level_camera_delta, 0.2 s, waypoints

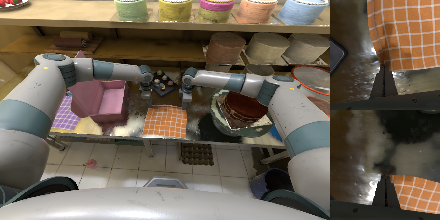R 127 657 488, 0 100 0, -9 0 -100, 2. L -102 657 508, 0 100 0, -9 0 -100, 2. Base. Head 3 54. Camera 672, 0 82 58, 100 0 0

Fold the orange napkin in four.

R498467483499501499498 L498467482500500499498 B500500500
